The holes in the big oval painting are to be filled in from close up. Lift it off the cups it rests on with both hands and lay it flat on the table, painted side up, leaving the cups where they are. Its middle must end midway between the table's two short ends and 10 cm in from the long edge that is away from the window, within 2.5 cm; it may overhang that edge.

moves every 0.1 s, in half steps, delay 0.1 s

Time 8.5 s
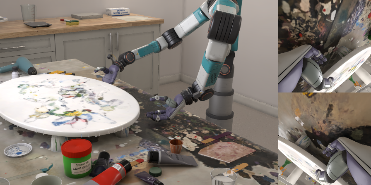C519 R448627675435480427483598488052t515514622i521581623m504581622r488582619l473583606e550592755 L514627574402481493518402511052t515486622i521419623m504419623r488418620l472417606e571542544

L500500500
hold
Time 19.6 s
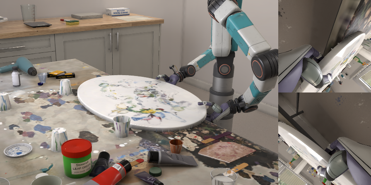C519 R526642707428465440467593486037t515522622i521574623m504574622r487574620l473576607e630599778 L568642610407465511536408516038t515478622i521425623m504426623r488426619l472424607e619578559

R520500536t500491500i500512500r500509500l500508498 L535500470t500509500i500489499m500491500r500491500l500492498
R529502553i500507500m500504500 L552500455i500495500
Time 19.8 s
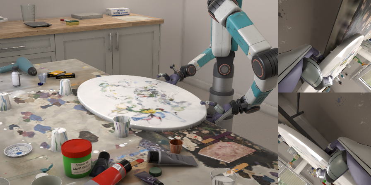C519 R527642709428465440467593486048t515517622i521579623m504581622r487579620l473580607e630598779 L571643608407465511536408516048t515483622i521419623m504421623r488421619l472419607e619577558

R535500567i500501500 L564500443i500500501
R541500576 L573500437
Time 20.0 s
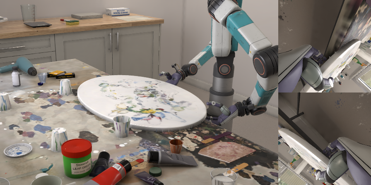C519 R532642718427466440467593486055t515513622i521584623m504583622r487583620l473584606e630590787 L579643601407465511536408516055t515487622i521416623m504418623r488417619l472416606e620573556

R541500576 L573498437i500501500
R533500563 L560498447500500500500
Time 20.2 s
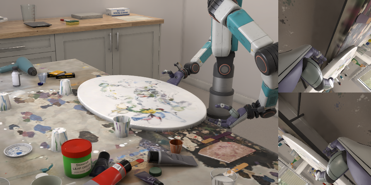C519 R536642726428466440467593486055t515513622i521583623m504583622r487583620l473584606e629583793 L587643594407465512536408516055t515487622i521417623m504417623r488417619l472416606e621571556

R523500545 L543500461
R513500524 L524500478e500500500
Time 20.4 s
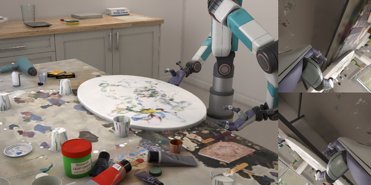C519 R539642731428466440467593486055t515513622i521583623m504583622r487583620l473584606e629578796 L592643590407465512536408516055t515487622i521417623m504417623r488417619l472416606e622569555

hold
hold
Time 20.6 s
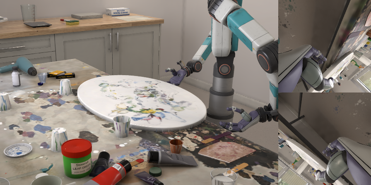C519 R540642733428466440467593486055t515513622i521583623m504583622r487583620l473584606e629578797 L593642589407465512536408516055t515487622i521417623m504417623r488417619l472416606e621570555

hold
R500498500
hold
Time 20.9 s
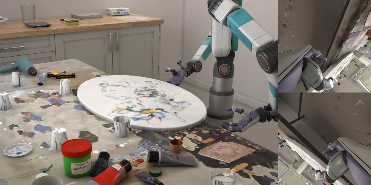C519 R539642732428465440467593486055t515513622i521583623m504583622r487583620l473584606e629578797 L593643589407465512536408516055t515487622i521417623m504417623r488417619l472416606e621570555

L500500500
L500502500
hold
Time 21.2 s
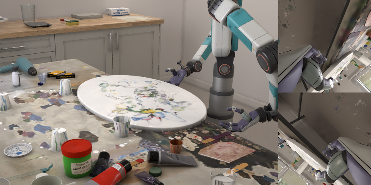C519 R539642732428465440467593486055t515513622i521583623m504583622r487583620l473584606e629578797 L593643589407465512536408516055t515487622i521417623m504417623r488417619l472416606e621570555

hold
hold
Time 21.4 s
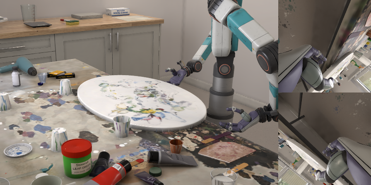C519 R539642732428465440467593486055t515513622i521583623m504583622r487583620l473584606e629578797 L593643589407465512536408516055t515487622i521417623m504417623r488417619l472416606e621570555

hold
hold
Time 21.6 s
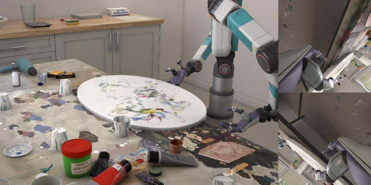C519 R539642732428465440467593486055t515513622i521583623m504583622r487583620l473584606e629578797 L593643589407465512536408516055t515487622i521417623m504417623r488417619l472416606e621570555

hold
hold
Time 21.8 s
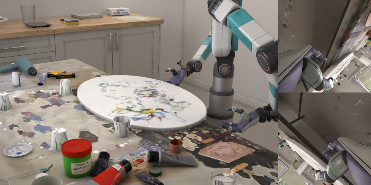C519 R539642732428465440467593486055t515513622i521583623m504583622r487583620l473584606e629578797 L593643589407465512536408516055t515487622i521417623m504417623r488417619l472416606e621570555

hold
hold
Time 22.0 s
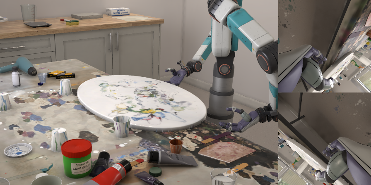C519 R539642732428465440467593486055t515513622i521583623m504583622r487583620l473584606e629578797 L593643589407465512536408516055t515487622i521417623m504417623r488417619l472416606e621570555

done
